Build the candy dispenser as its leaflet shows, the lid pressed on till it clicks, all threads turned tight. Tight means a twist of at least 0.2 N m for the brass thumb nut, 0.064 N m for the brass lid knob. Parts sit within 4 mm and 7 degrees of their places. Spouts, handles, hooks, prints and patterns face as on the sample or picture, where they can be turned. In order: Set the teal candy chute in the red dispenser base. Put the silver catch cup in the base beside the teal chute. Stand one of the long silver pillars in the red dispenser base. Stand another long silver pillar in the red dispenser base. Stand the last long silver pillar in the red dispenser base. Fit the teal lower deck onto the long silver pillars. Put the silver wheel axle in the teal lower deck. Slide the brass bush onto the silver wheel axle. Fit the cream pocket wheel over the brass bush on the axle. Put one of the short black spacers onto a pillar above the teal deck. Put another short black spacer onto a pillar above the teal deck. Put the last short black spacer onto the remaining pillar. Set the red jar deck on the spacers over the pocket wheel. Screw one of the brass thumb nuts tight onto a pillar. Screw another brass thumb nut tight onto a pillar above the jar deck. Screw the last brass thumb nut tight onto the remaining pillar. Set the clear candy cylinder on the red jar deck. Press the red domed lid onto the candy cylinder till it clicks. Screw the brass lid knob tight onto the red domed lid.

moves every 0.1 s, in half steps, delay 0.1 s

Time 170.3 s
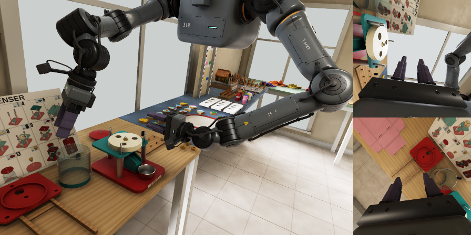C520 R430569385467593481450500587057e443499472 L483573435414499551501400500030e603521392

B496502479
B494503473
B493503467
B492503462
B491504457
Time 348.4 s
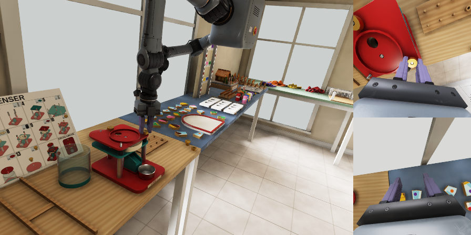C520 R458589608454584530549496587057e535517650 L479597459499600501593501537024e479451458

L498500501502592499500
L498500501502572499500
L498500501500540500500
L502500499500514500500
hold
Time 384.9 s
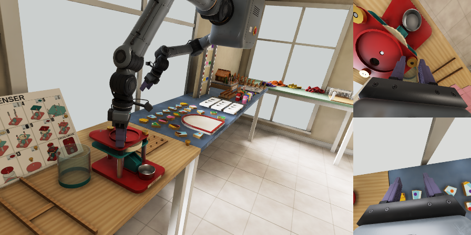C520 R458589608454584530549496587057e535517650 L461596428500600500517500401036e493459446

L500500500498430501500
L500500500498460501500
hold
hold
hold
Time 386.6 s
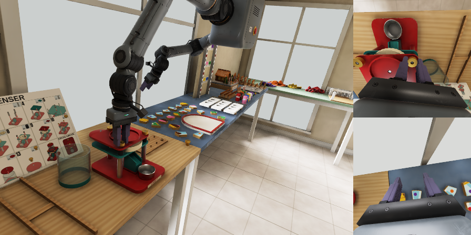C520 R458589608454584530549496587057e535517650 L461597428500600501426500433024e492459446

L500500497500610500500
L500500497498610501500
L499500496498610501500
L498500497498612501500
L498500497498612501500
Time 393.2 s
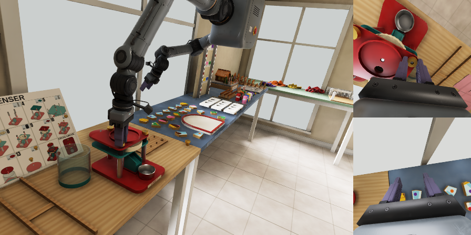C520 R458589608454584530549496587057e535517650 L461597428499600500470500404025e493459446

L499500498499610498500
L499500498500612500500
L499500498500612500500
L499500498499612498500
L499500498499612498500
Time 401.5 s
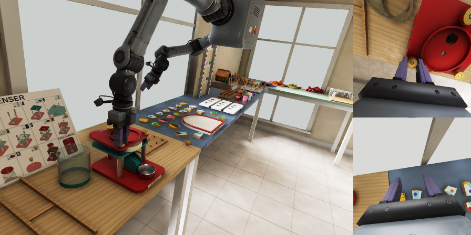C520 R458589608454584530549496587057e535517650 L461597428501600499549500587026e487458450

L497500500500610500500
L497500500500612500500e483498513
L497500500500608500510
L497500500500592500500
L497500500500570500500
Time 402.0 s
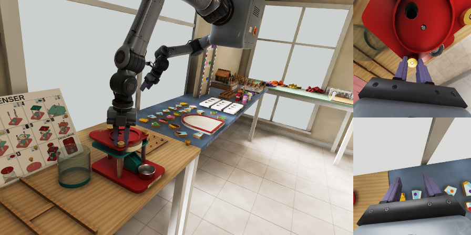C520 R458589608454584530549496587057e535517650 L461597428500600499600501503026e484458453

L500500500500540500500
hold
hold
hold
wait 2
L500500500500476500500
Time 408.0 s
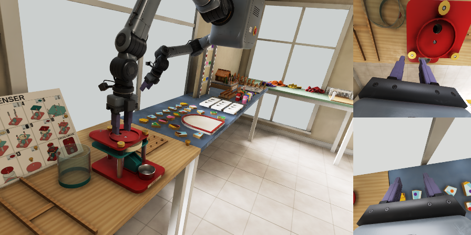C520 R458589608454584530549496587057e535517650 L461583428500600499563501578039e484445455

L500488500
hold
L500500500
hold
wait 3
L499500498500496500500
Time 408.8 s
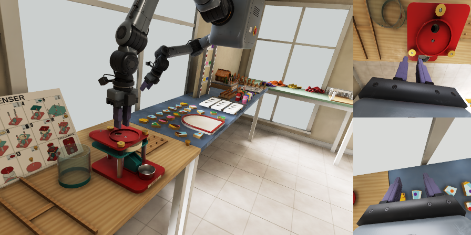C520 R458589608454584530549496587057e535517650 L461580428500600500563500578024e484442456

L497500492498492501500
L495500486498486501500
L495500484498480501500e513506487
L494500479498474504500e518506484
L493500478498468504500e519508483
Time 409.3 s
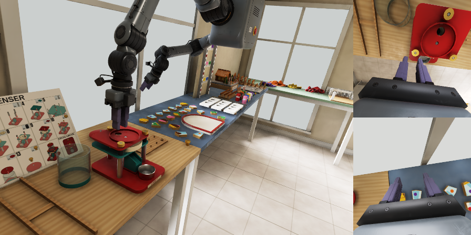C520 R458589608454584530549496587057e535517650 L460580425499600498552502585024e486442455

L491500474498464504500e519510483
L491504474498458504500e521514481
L492506473498454504500e520518480
L491508474498452504500e520522480
L490510477500448503500e518526481
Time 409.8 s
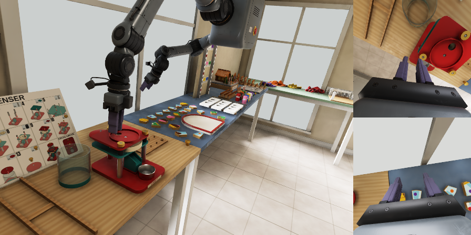C520 R458589608454584530549496587057e535517650 L457580418496600496516505599024e491446450

L491514482500444503500e521528481
L489516483501442504500e519530483
L489518488502442503500e513530487
L485518494501442502500e506534491
L482518499503442500500e504538492
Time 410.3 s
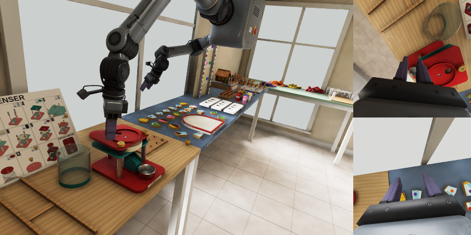C520 R458589608454584530549496587057e535517650 L454585414496600495462503593024e496454445

L480518503503442500500e505536494
L478518507503444500500e502532496
L476516511503446500500e496532498
L473512513503448500500e491532504
L471508517503450500500e489528506
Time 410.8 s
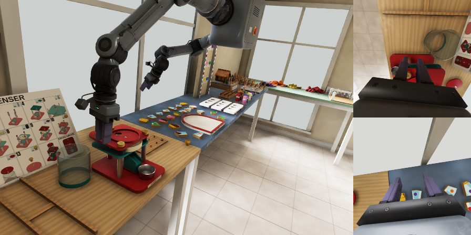C520 R458589608454584530549496587057e535517650 L448589415498600497420500560024e496463444

L469504519503454500500e489526506
L469502519503458500500
L471500517502460499500
L474498515502464499500
L472496516503470500500
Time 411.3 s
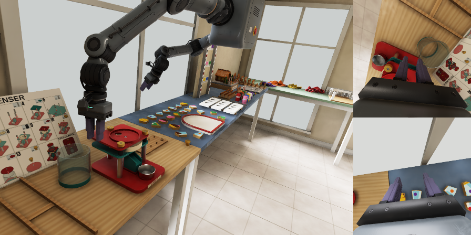C520 R458589608454584530549496587057e535517650 L440590420499600499402500522024e493470445

L477494513502474499500
L481494512502478499500
L484494509500484500500
L489496506500490500500
L492498503500494500500
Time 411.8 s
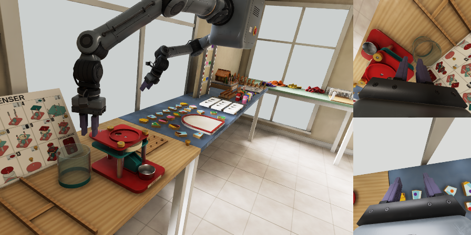C520 R458589608454584530549496587057e535517650 L434589424500600500400500501024e490472447

hold
hold
L500506500
L500514500
L501526502
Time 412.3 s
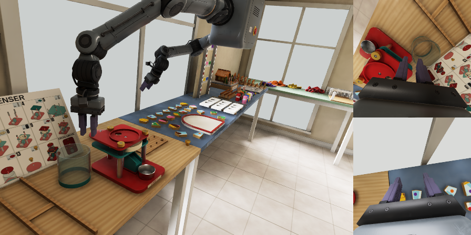C520 R458589608454584530549496587057e535517650 L434589424500600500400500499024e489473448

L500536500
L500542500
L498540501
L500530500
L500518500
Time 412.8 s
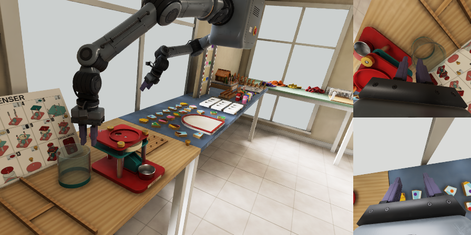C520 R458589608454584530549496587057e535517650 L434599424500600500400500499024e486479451

L502508499
hold
hold
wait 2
L498510501
L497522502500498500500
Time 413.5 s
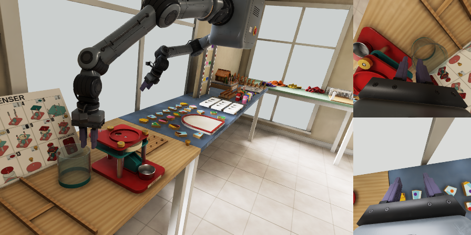C520 R458589608454584530549496587057e535517650 L434601424500600500400500499024e485481452

L498538504
L500546500
L501540502
L500528500
L497512500501500502500
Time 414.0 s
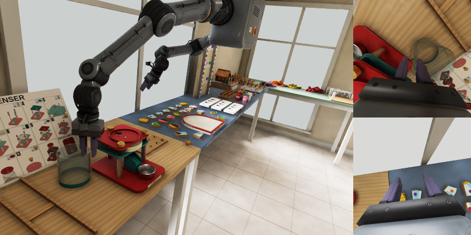C520 R458589608454584530549496587057e535517650 L434610425500600500400500499024e482489457

L500504500
hold
L500500500500500500476
hold
hold
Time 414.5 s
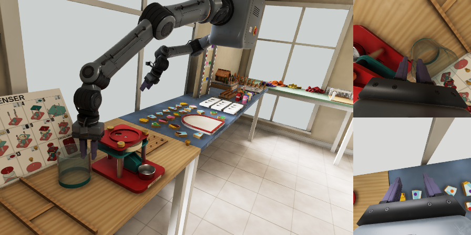C520 R458589608454584530549496587057e535517650 L434612424500600501400500498024e482491458

hold
hold
hold
hold
hold
L500490500
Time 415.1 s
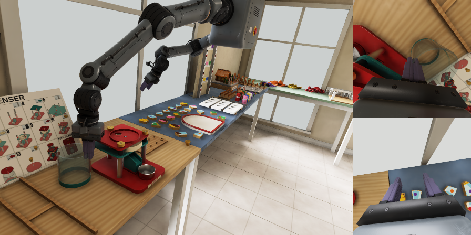C520 R458589608454584530549496587057e535517650 L434612425500600501400500499004e482491458

L500476500
L499454498
L499432498
L499412498
L500398500
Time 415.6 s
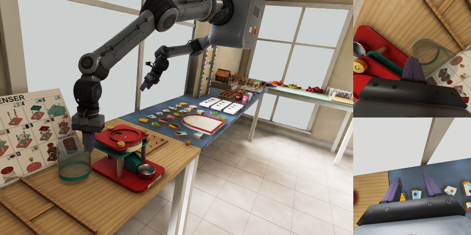C520 R458589608454584530549496587057e535517650 L434603425500600500400500498004e484482453

L502392499
L504392502
L513394510
L526400518e563452470
L547416529
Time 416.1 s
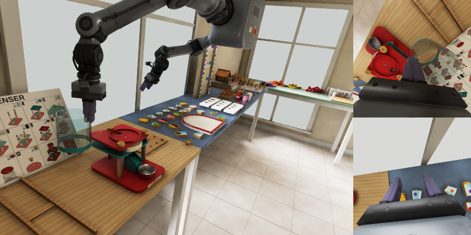C520 R458589608454584530549496587057e535517650 L435574425500600500400500499004e496464444

L567440545
L581472554
L588500559
L588522559503502500500e560482490
L582532555e550490492
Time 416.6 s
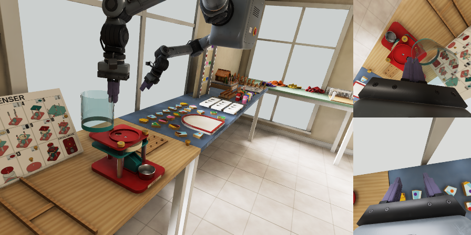C520 R458589608454584530549496587057e535518650 L454561437500600500400500499004e517452437

L570530549e539492495
L558524539
L539516525
L524510515
L510504507
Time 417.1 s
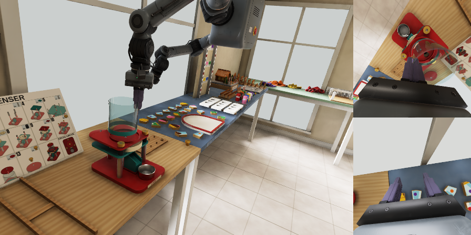C520 R458589608454584530549496587057e535517650 L472568449500600501400500500004e527450436

hold
hold
hold
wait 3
L500502500
L499506498
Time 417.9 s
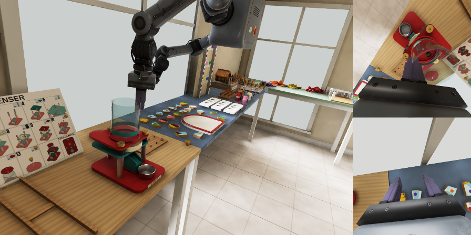C520 R458589608454584530549496587057e535517650 L473569450500600501400500500004e527450436

L499508498
L499508498
L499510498
L499510498
L499508498
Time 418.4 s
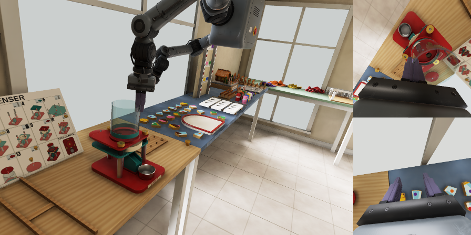C520 R458589608454584530549496587057e535517650 L473571449500600501400500500004e526451436

L499506498
L499506498
L500506500
L500508500
L500510500
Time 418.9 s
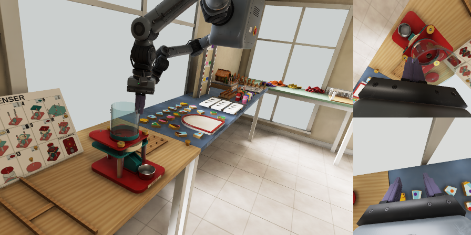C520 R458589608454584530549496587057e535517650 L473573449499600501400499500004e525451436

L498498501
hold
hold
hold
hold
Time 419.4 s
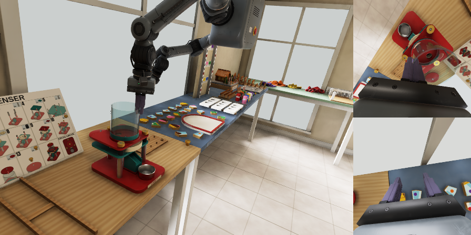C520 R458589608454584530549496587057e535517650 L473573449499600501400499500004e525451436

hold
L499498498
L499496498
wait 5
L500500500
L503502500
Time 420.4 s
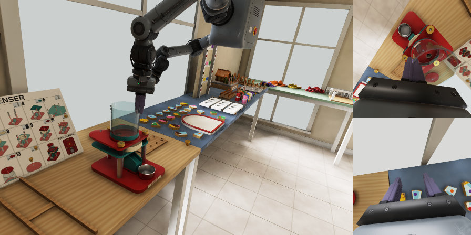C520 R458589608454584530549496587057e535517650 L473573449500600501400500500004e525451436

L503504500
L502506499
L499506498
L500506500
hold
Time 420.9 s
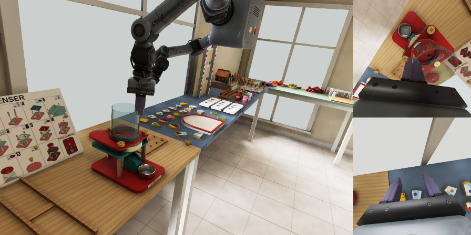C520 R458589608454584530549496587057e535517650 L473574449500600501400500500004e524451436

L500502500
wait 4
L500500500
hold
L500502500500500500514
hold
hold
hold
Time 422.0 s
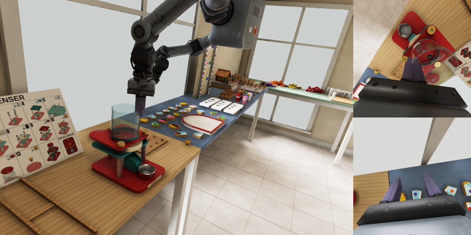C520 R458589608454584530549496587057e535517650 L473575449500600501400500500004e524452436

hold
hold
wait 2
L500490500
L500478500
L500458500
